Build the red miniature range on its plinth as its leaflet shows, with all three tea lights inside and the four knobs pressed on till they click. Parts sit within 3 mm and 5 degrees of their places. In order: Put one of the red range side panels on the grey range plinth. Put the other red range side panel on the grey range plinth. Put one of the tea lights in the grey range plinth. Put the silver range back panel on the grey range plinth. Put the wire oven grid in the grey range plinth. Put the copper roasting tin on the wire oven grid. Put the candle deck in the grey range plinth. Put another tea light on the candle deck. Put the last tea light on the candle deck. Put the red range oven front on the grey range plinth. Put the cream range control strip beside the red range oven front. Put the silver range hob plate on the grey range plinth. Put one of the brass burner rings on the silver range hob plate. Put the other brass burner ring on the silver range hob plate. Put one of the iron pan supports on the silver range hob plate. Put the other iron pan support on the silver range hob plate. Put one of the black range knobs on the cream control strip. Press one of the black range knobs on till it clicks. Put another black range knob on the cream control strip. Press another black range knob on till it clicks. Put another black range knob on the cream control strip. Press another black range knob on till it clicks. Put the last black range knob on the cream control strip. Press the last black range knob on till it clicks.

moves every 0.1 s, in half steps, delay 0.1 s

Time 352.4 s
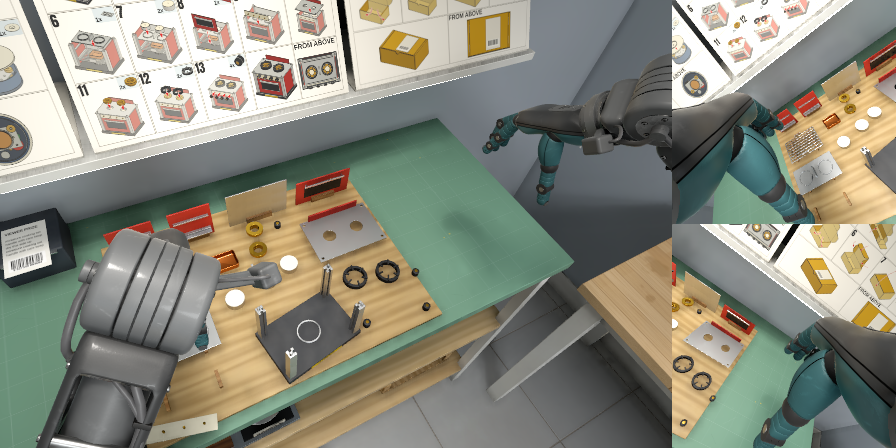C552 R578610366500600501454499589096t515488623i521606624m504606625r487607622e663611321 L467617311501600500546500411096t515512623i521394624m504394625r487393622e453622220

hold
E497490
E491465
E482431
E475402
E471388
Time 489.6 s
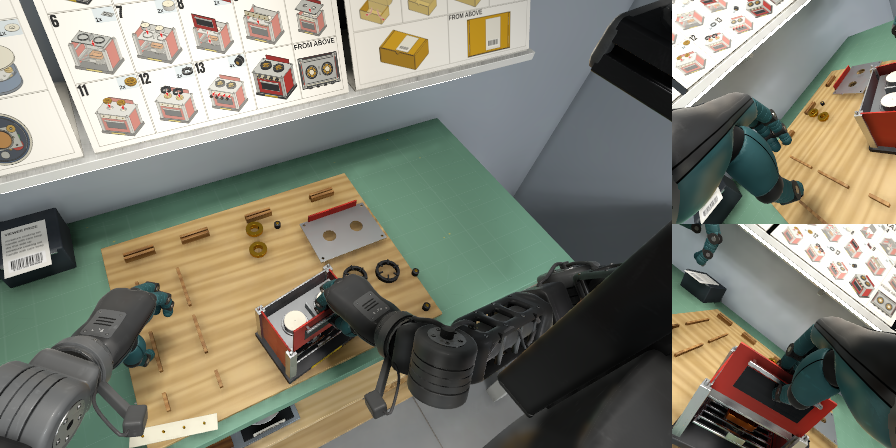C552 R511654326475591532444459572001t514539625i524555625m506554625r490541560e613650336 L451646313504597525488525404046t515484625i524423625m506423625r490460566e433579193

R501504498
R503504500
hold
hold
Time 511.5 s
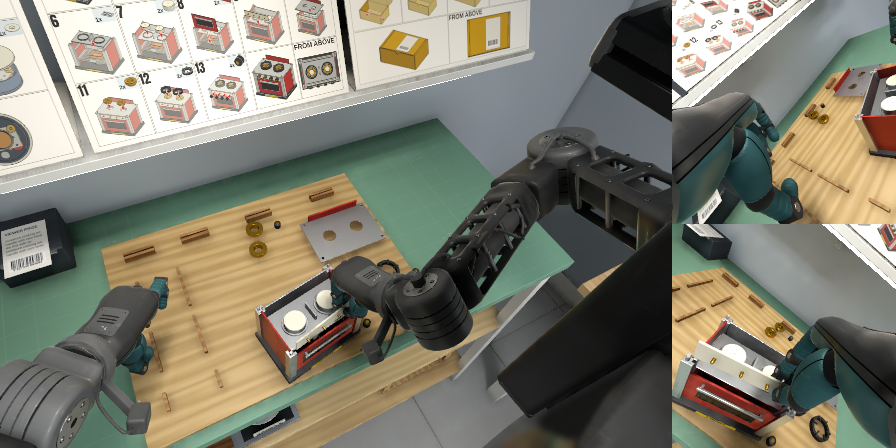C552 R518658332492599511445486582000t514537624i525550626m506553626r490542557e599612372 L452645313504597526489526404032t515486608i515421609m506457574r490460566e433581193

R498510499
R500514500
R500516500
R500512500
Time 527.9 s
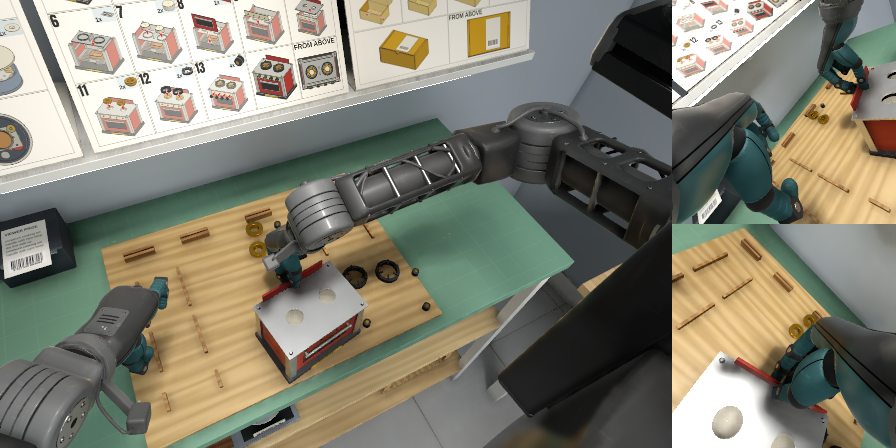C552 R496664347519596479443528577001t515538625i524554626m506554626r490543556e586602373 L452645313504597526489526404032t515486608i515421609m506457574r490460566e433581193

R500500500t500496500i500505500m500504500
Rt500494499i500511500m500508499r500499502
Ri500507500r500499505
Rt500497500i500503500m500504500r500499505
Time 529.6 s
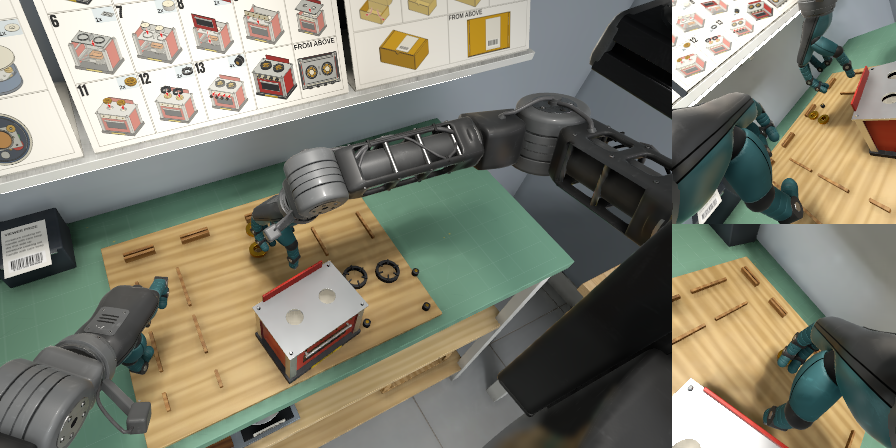C552 R488660360513598488427518566054t515512625i523581625m506581625r490540566e588600374 L452645313504597526489526404032t515486608i515421609m506457574r490460566e433581193

R462574569513468517500
R462574566511466518500
R466574564510468517500
R469568559511472515500
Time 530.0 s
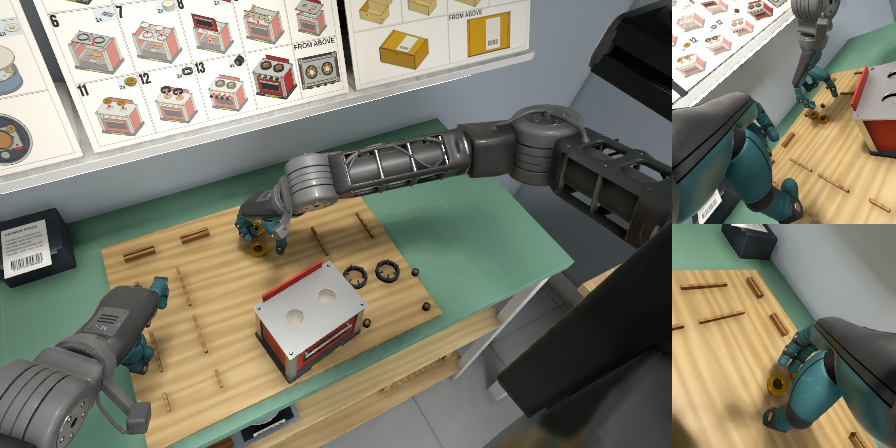C552 R480675375505600497412506548055t515512625i523582625m506582625r490540566e587606372 L452645313504597526489526404032t515486608i515421609m506457574r490460566e433581192

R479560539507482510500e484518488
R489548519504490505500
R495526506502496504500
hold
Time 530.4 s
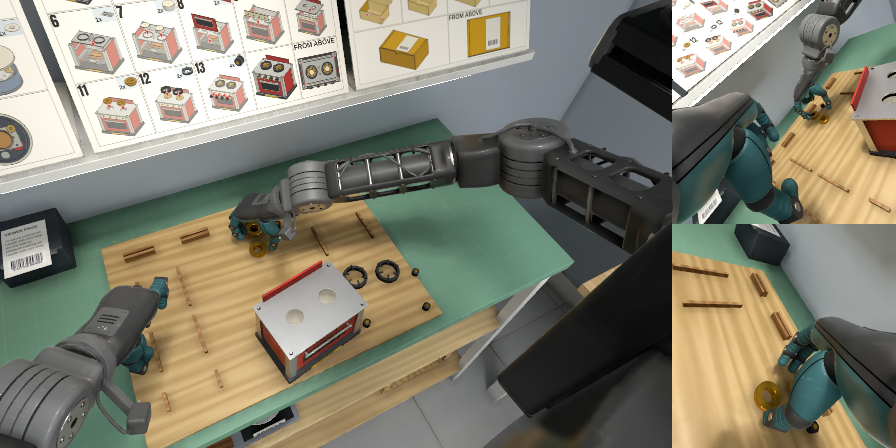C552 R475685382499600501407499537055t515512625i523582625m506582625r490540566e585609370 L452645313504597526489526404032t515486608i515421609m506457574r490460566e433581193

R500502500
hold
hold
hold
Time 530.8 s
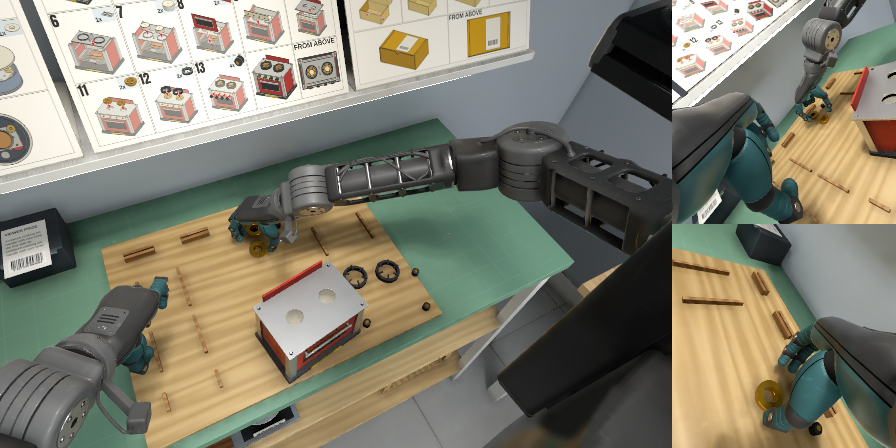C552 R475686382498600502407498537055t515512625i523582625m506582625r490540566e585609370 L452645313504597526489526404032t515486608i515421609m506457574r490460566e433581193

R500510500
R500522500
R500526500
R500522500500502500500
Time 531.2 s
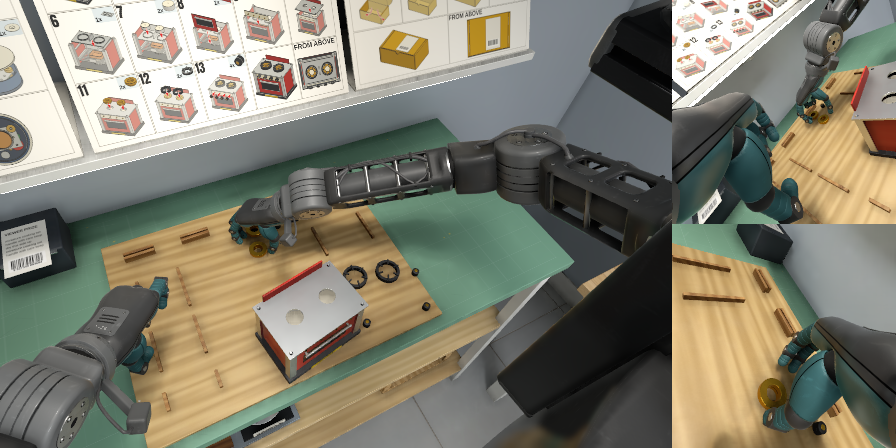C552 R475689382498600502407498537055t515512625i523582625m506582625r490540566e584611369 L452645313504597526489526404032t515486608i515421609m506457574r490460566e433581193

R498516499
R498514499
R500510500
hold
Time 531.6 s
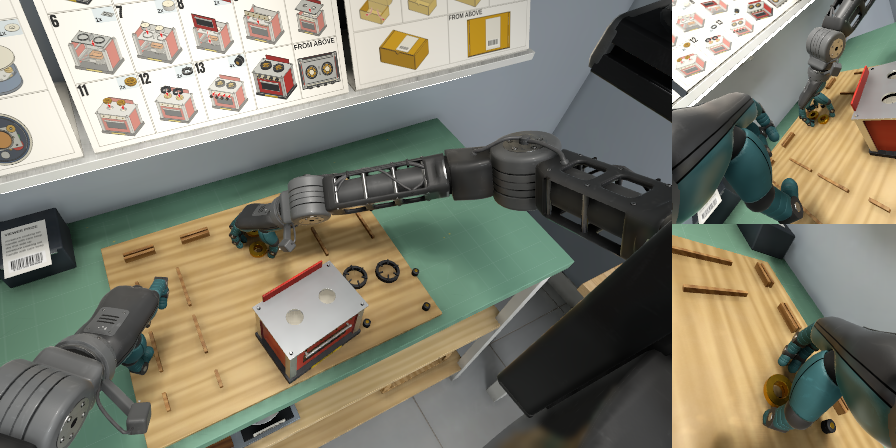C552 R475692382498600502408498538055t515512625i523582625m506582625r490540566e584612368 L452645313504597526489526404032t515486608i515421609m506457574r490460566e433581193

hold
Rt500507500i500495501m500495500
hold
Ri500495500m500495500
Rt500505500i500494500m500495500
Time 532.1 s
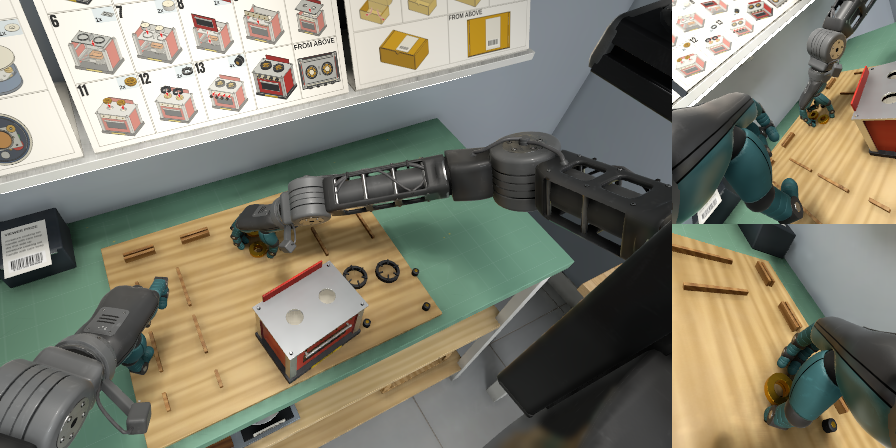C552 R475692382498600502408498538045t515517625i523578626m506577625r490540566e584612368 L452645313504597526489526404032t515486608i515421609m506457574r490460566e433581193

Ri500494500m500495500
Rt500505500i500495500m500495500
Rt500505500i500494500m500495500
Rt500505500i500494500m500495500
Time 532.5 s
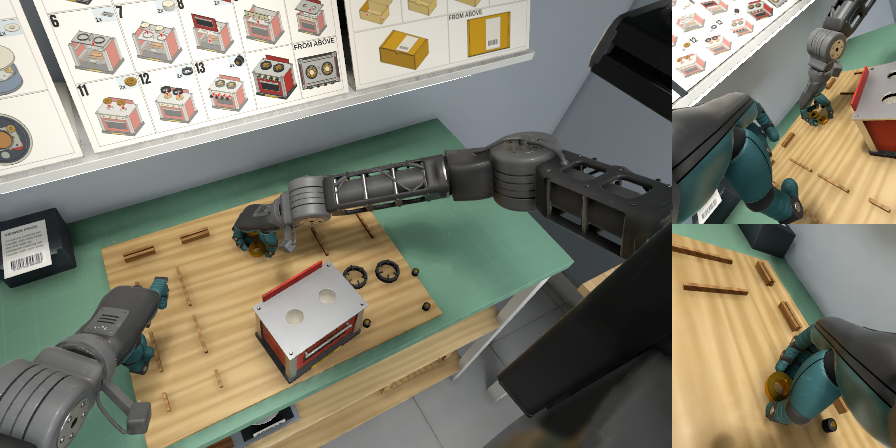C552 R475692382498600502408498538035t515521625i523571626m506571625r490540566e584612368 L452645313504597526489526404032t515486608i515421609m506457574r490460566e433581193

Rt500503500i500494500m500495500
Rt500505499i500498499m500499499
Rt501507498r500500498
Rt501506498r500500497
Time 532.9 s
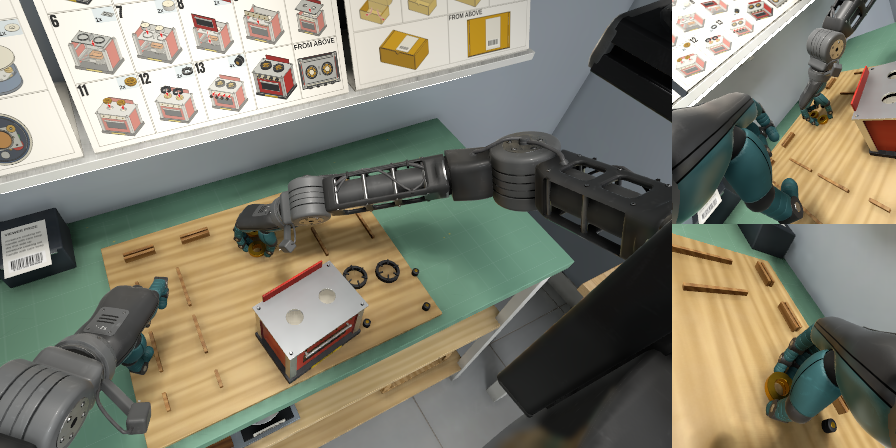C552 R475692382498600502408498538032t515522625i524568626m506569625r490540566e584612368 L452645313504597526489526404032t515486608i515421609m506457574r490460566e433581193

Ri500497500m500498500r500500497
Ri499496499r500500497
hold
R500498500
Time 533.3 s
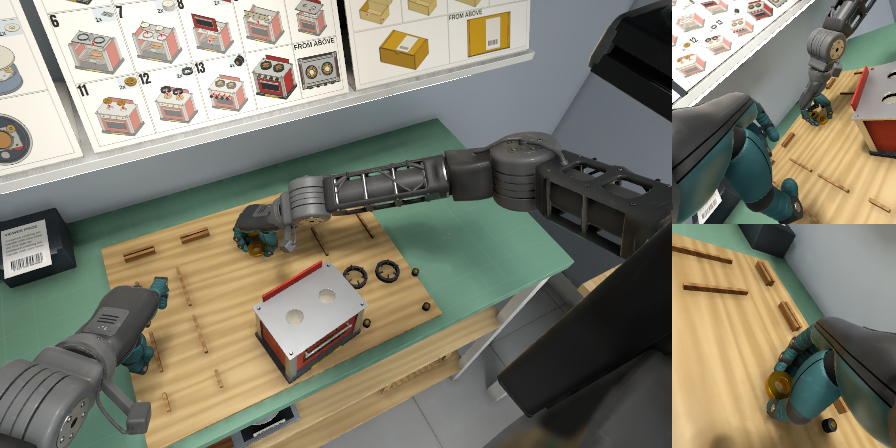C552 R475692382498600502408498538031t515522624i524568626m506569626r490540562e584613368 L452645313504597526489526404032t515486608i515421609m506457574r490460566e433581193

R500484500
R500466500
R504454495500498500500
R509450487500496500500
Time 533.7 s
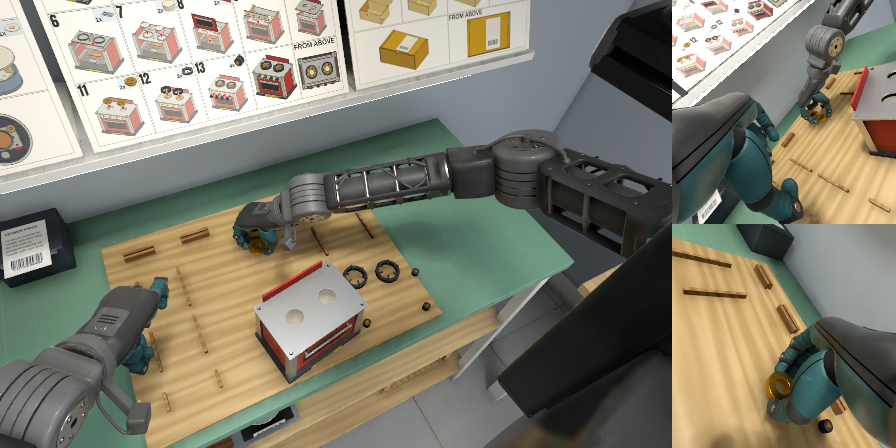C552 R475688382498600502408498538031t515522624i523568625m506569626r490540561e585610370 L452645313504597526489526404032t515486608i515421609m506457574r490460566e433581192

R526444472500494500500
R539438454500492500500e548468525
R550432442498490499500
R553428437498488499500
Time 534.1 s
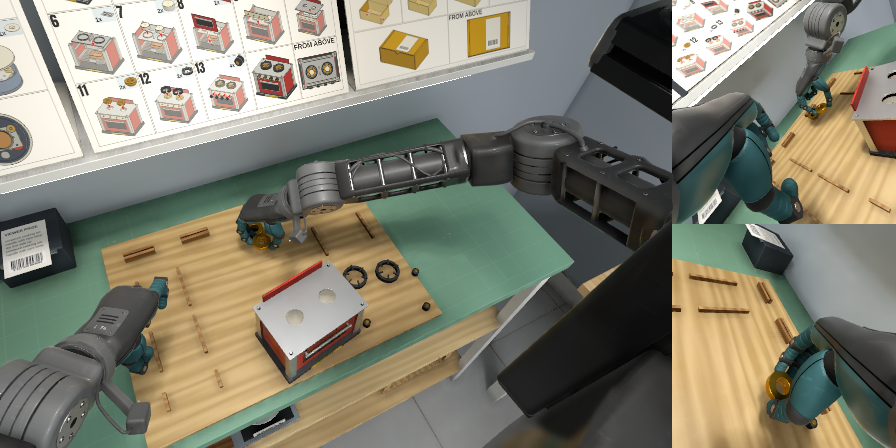C552 R481676375498600502406497534031t515522624i523568625m506569626r490540561e595605374 L452645313504597526489526404032t515486608i515421609m506457574r490460566e433581192

R554424436498486499500
R556426434498486499500
R556428434498486499500e548464513
R557432432498488499500e545464510
